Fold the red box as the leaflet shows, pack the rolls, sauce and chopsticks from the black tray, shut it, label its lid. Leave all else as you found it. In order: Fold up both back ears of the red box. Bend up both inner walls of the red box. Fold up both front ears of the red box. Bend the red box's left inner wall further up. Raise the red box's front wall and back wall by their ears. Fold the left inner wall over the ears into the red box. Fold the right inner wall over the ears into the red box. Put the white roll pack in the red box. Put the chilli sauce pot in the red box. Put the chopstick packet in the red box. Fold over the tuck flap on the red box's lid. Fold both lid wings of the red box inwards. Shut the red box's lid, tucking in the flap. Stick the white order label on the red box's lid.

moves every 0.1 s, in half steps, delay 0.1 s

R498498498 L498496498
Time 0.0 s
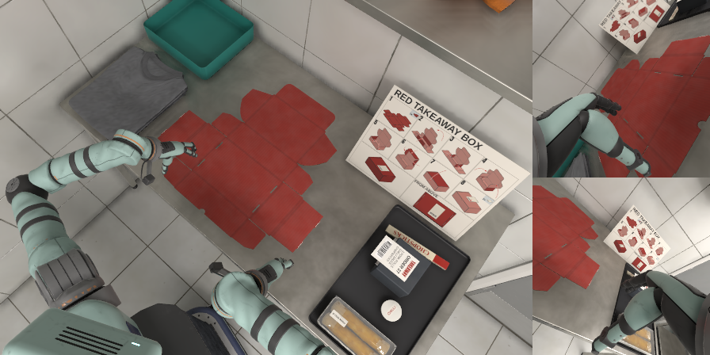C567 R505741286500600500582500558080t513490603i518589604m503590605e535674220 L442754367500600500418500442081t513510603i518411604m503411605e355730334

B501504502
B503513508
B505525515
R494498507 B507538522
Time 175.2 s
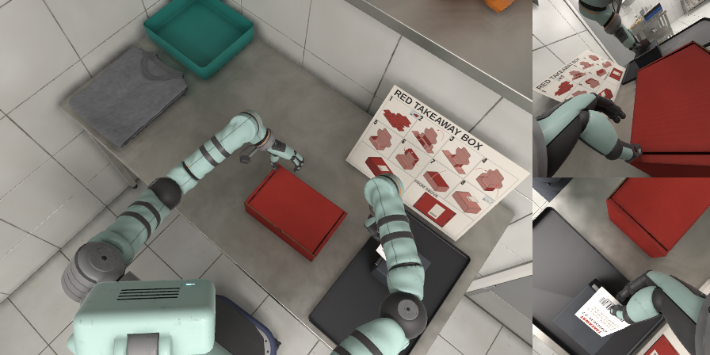C567 R585762313557557441456582536000t513535604i517544604m504545604e571708260 L519770370514597482402516508045t513490604i517434605m503431605e434749340

R441462509500458500500 L504488470477472501500t500496500i500505500m500504500
R430476511500450500500 L504488470477472501500t500496500m500504500
R428484513498448500500 L505488468477472501500t500496500i500504500m500504500
R428486513498448500500 L504488470477472501500t500496500i500504500m500504500
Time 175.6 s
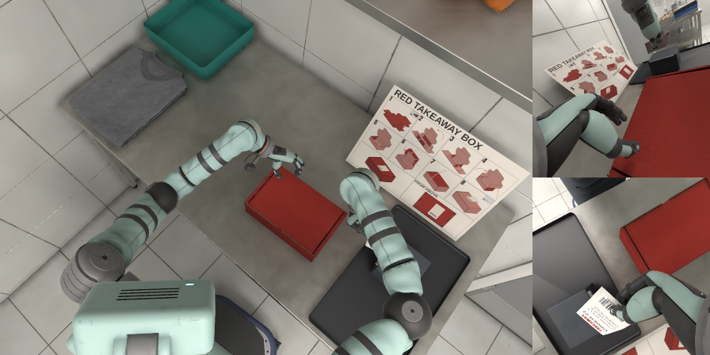C567 R572754316574557463446582520000t513535604i517544604m504545604e571702260 L521768363518593469402514484035t513485604i517439605m504436605e431753339

R428486513500448502500 L504488470477472501500t500496500i500504500m500504500
R428488513500448502500 L504488472480476500500t500496500i500504500m500504500
R430492511500448500500 L503492476484482500500t500496500i500504500m500504500
R430494511500448500500 L501494484490488500500t500496500i500504500m500504500
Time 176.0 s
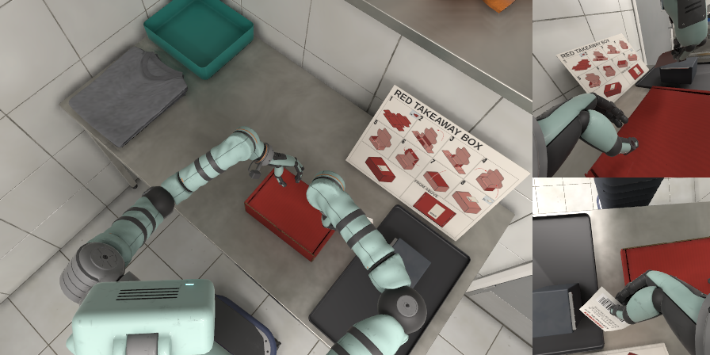C567 R557752321582557495443582497000t513535604i517544604m504545604e569702263 L522766357525588459407509464026t513481604i517444605m504441605e429756337

R432498512500448500500 Lt500496500i500504500m500504500
R431500514500448500500 Lt500496500i500504500m500504500
R433500514500448502500 L500496498t500496500i500504500m500504500
R434502512500448502500 Lt500496500i500504500m500504500
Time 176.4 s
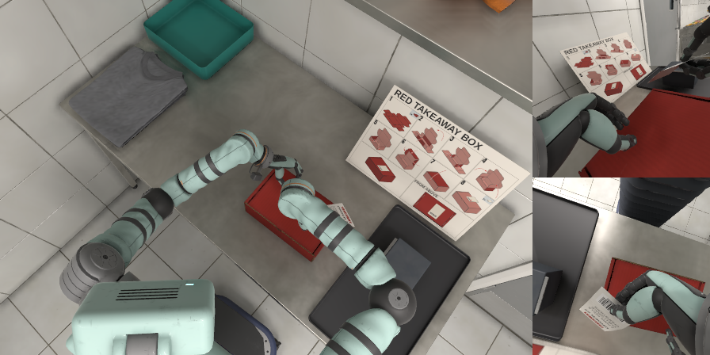C567 R541752325578557528449582475000t513535604i517544604m504545604e565704266 L522766356526586457409508460016t513476604i517449605m504446605e428757336

R434504512500448500500 Lt499496500i500504500m500504500
R441504509500452500500 Lt499495500i500504500m500504500
R453504508500462500500 Lt500495500i500504500m500504500
R471502504500476500500t500505499m500497499 Lt500495500i500505500m500504500
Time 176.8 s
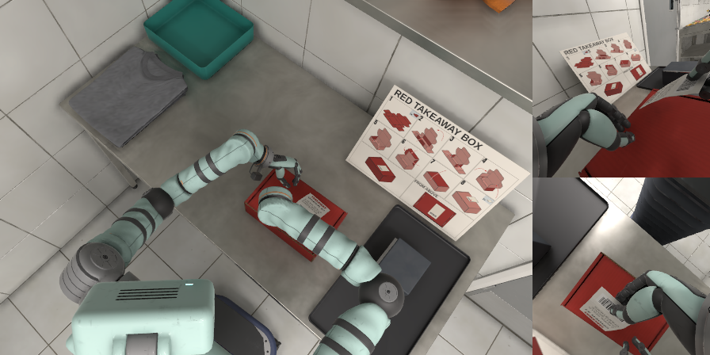C567 R527754329562557554461582457000t513535604i517544604m504545604e562709270 L522766356526586457409508460006t512471605i517454605m504451605e428757336

Lt500495500m500504500
R497498497 Lt500495500m500504500
hold
Lt501492497i500507498m500502499
